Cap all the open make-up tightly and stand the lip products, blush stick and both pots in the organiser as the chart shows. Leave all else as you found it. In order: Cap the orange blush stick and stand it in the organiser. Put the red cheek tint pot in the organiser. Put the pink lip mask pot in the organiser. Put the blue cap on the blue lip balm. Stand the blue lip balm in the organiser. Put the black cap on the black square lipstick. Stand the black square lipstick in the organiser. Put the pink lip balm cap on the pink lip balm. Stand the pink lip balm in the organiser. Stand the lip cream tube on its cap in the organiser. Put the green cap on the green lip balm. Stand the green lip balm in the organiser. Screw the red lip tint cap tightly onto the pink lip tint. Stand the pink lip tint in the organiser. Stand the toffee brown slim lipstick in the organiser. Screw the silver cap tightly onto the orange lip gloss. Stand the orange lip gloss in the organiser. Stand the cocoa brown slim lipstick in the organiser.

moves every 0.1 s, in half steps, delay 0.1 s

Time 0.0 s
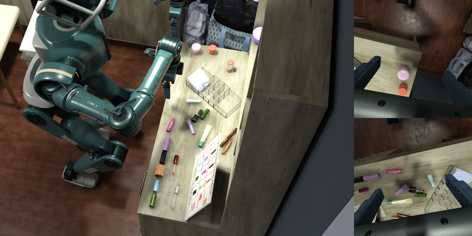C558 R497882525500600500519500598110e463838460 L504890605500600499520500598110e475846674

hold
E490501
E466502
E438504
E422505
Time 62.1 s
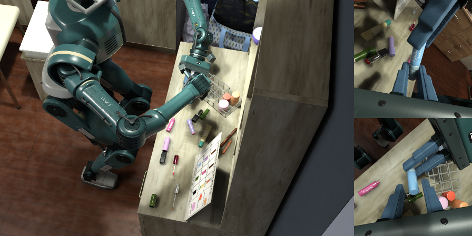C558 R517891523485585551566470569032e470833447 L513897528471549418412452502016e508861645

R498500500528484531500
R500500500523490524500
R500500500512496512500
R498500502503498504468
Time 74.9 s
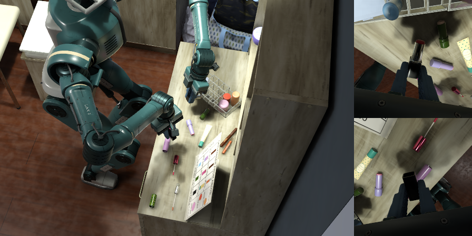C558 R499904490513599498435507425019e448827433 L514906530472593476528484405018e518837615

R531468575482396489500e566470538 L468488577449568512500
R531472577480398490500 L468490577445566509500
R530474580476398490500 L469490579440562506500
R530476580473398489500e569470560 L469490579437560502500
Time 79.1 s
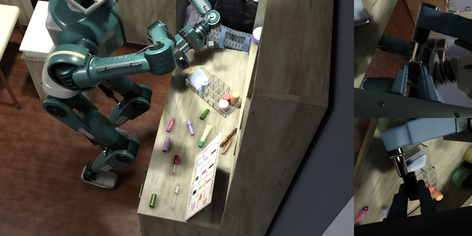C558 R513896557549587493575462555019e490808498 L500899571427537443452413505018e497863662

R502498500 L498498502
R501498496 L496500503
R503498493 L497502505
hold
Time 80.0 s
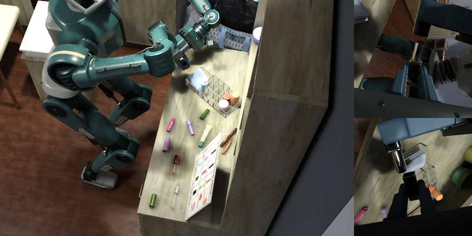C558 R513895556548587494575462555019e490807496 L500899572427537442452413506018e496863663

R491500498500498500500
R485500495
R489498496 L500500498
R496500501 L502500498
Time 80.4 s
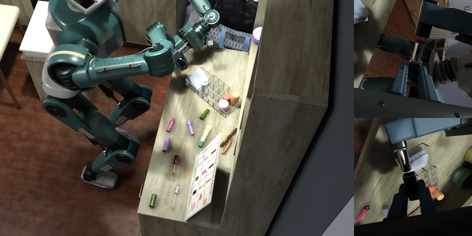C558 R511895556549587495574462555019e490807495 L500899572427537442452413506018e496863663

R499502504 L503498495
R497502505 L503496493
R495502507 L503496493
R495502507 L503498493
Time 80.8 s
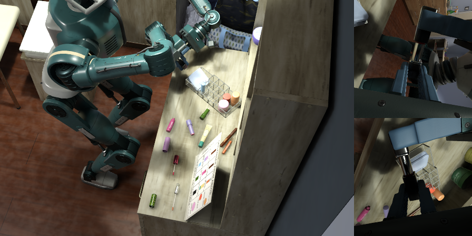C558 R510896557548587494574462555019e490807497 L500898571427537442452413506018e497863662

R499502504
L502500500
hold
hold
R495502507 L505496493
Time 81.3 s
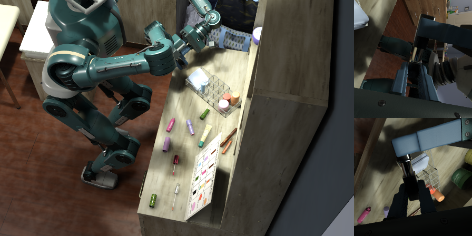C558 R510896557548587495574462555019e490808497 L501898570427537442452413506018e497863661

R492506514 L508494486
R492506514 L508496486
R494504509 L506496489
R495504507 L504496491
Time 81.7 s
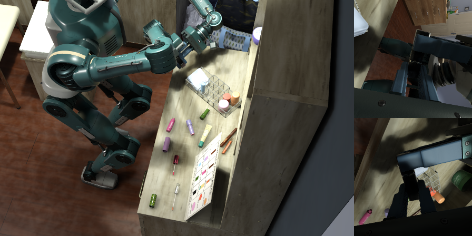C558 R509897559549587494574462555019e491808500 L502897568426537443452413506018e499863659

R492504512502498502500 L506494489
hold
L504494489
R496502509 L501496494
R497500505 L500498498
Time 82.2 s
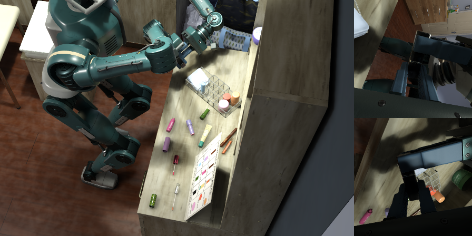C558 R509897559549587493575462555019e491808500 L502897568426537444452413506018e499863659

R498500502 L500498498
hold
hold
R498502502500500500516 L500500498500498500500
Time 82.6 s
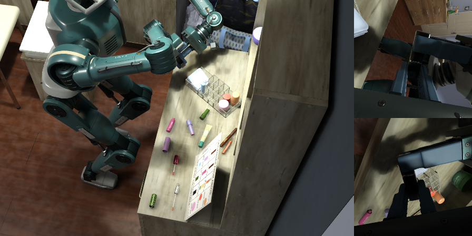C558 R509897559548587495574462555019e491808499 L502897568427537443451413506018e499863659

hold
R500500500
hold
R500498500509496506500
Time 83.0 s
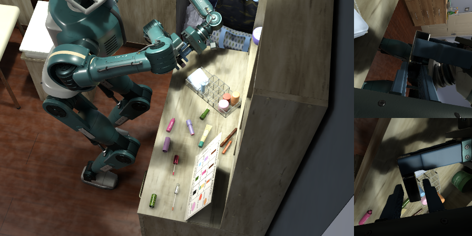C558 R509897560548587495574462555035e491808500 L502897568427537442451413506018e499863659

R498498500524488518500
R498498498536482526500
R498496498538480529500
R498496500538480529500e477530405
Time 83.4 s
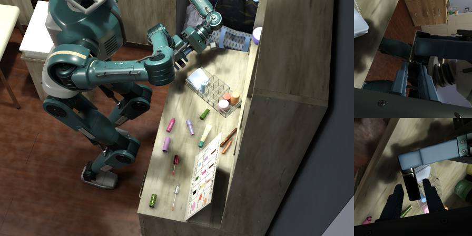C558 R508896560535592516574462555035e489813481 L502897568427537442451413506018e499863659

R498496500538480529500
R500496498538480529500
R500498498540480529500
R500498498540480527500
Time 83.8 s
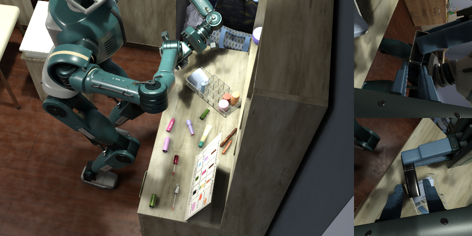C558 R508896560513590542575463556035e485820468 L502897568427537442451413506018e499863659

R500498498538480527500
R500498500538480527500
R500500500538480529500
R498500498538480529500
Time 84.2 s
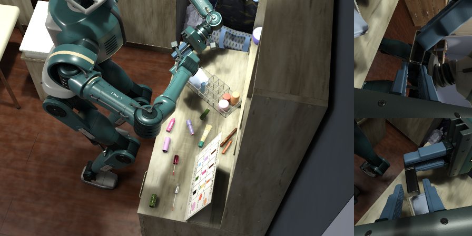C558 R508895559485571569575463555035e479843458 L502897568427537442451413506018e499863659

R498500498540480527500
R498500500540480527500
R498500502540480529500
R498498502531484523500
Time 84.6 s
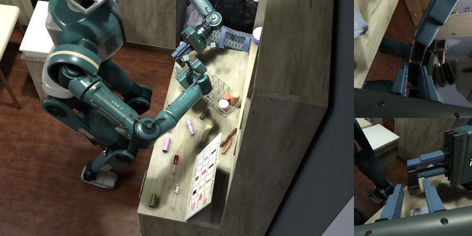C558 R508895559461543582574462555035e478860462 L502897568427537442451413506018e499863659

hold
R500500500502498502465
R500500500500500500500
hold
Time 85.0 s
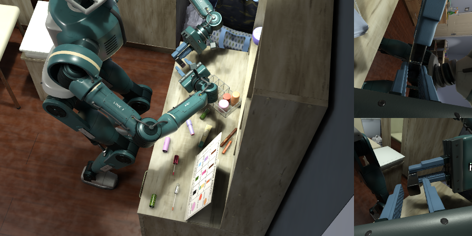C558 R508894559454531583574462555034e478863464 L502897568427537442451413506018e499863659

hold
hold
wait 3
L500500502
R502500498 L498500502
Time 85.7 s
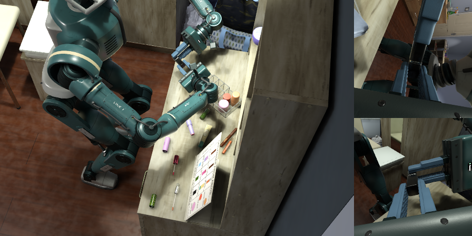C558 R508894559454531583574462555019e478863464 L502897568427537442451413506018e499863659

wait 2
R500500500
hold
L498500502
R501498496 L497502505
R503498493 L495502507
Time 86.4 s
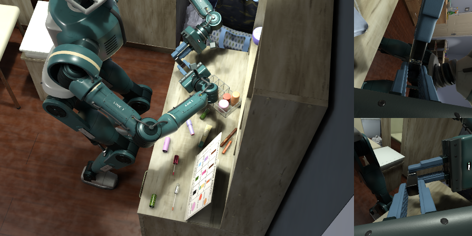C558 R508894559454531583574462555019e478863464 L502897568427537442451413506018e498863660

R503498495
hold
hold
R498502502 L502500498
R497502507 L505498493
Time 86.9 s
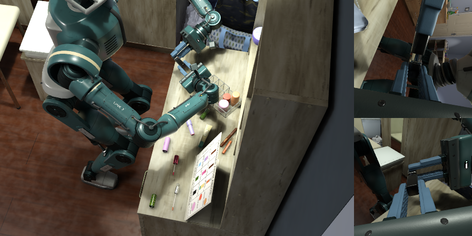C558 R508894558454531583574462555019e478863464 L501898569427537442451413506018e498863661

R496504509 L506496491
R496504509 L504496491
R494504509 L504496491
R492504512 L506494487
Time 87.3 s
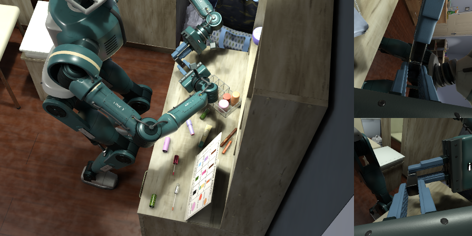C558 R508895559454531583574462555019e478863464 L502897568427537443452413506018e499863659

hold
R492504514
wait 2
R494502511 L502496491
R495502507 L501496496
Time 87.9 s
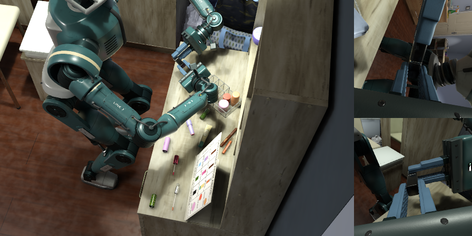C558 R508894559454531583574462555019e478863464 L502897568426537443452413506018e499863659

R498500502 L498498500
R500500500 L498500502
L498500502
R502500498
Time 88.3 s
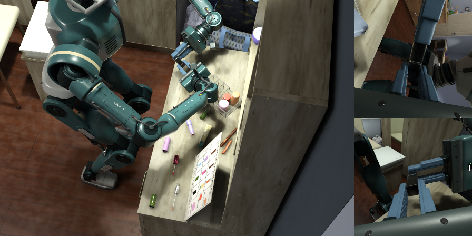C558 R508894559454531583574462556019e478863464 L502897568427537443451413506018e499863659

hold
hold
L500500502500500500520
hold
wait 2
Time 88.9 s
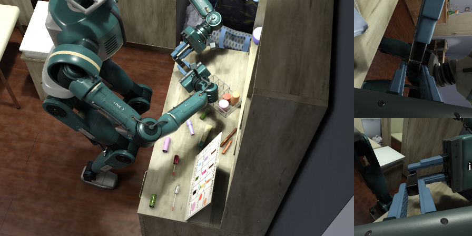C558 R508894559454532583574462555019e478863464 L502897568427537443451413506033e498863660

hold
hold
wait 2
L527486523
R502496500498500498500 L551474541
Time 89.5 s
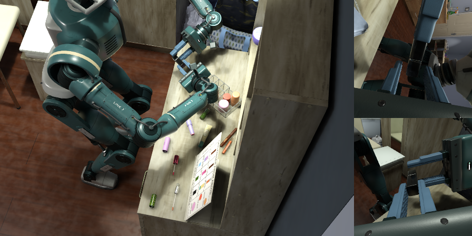C558 R508894559454531583574462555019e478863464 L504896570427537443451413506038e498863660

R511476492478502490500 L541480531
R523456481458502482500e524406487 L514494509
R537454470449504477500
R552464461447504478500
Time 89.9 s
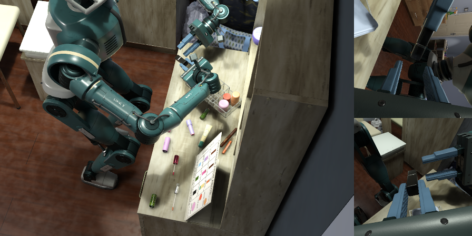C558 R513887555461556573571469563019e482847462 L509893574427537442451413506038e499861660

R560480454447504478500
R565492449446504476500 L500500500
R567506446446506476500
R567516446448506473500
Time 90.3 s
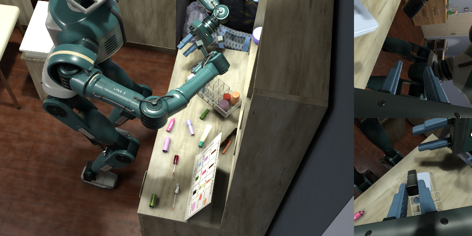C558 R524885546473583549569482570019e485834466 L509894574427537443451413506038e499861660

R562532451448506473500e517450544
R555546457448506475500
R539552468457504478500
R522550479468504482500
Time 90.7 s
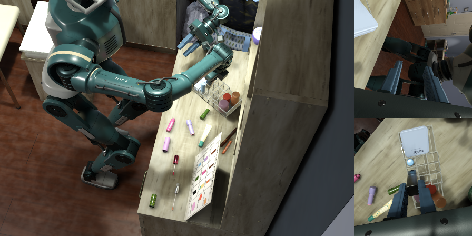C558 R537893536492599514571496571019e489824475 L509894574427537443451413506038e499861660

R510540490479502488500
R505524495488502492500
R502512498
hold
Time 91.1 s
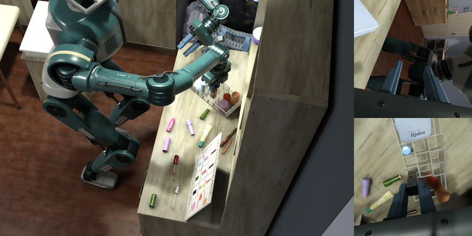C558 R540900534501600501572499570019e491823480 L509894574427537443451413506038e499861660

hold
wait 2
R500502502
R501504504504498501500
hold
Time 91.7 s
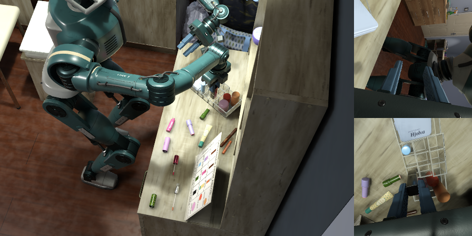C558 R540901534500600502571499570019e491824480 L509894574427537443451413506038e499861660

hold
R500506500
R500512500
R500514500
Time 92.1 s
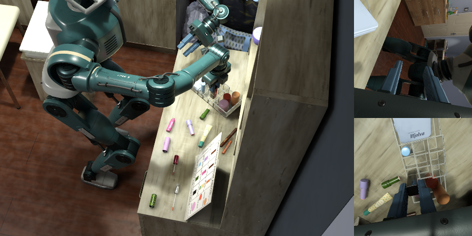C558 R540902534500600503571498570019e491825480 L509894574427537443451413506038e499861660

R500512500
R500508500
hold
hold
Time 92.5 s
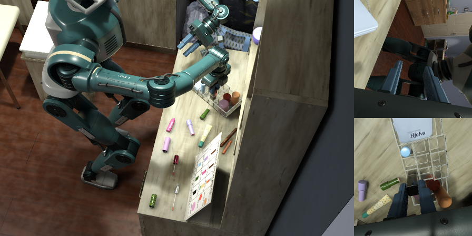C558 R540904534500600503571498570019e491826480 L509894574427537443451413506038e499861660

hold
R500520500
R500538500
R498546500
R498550500
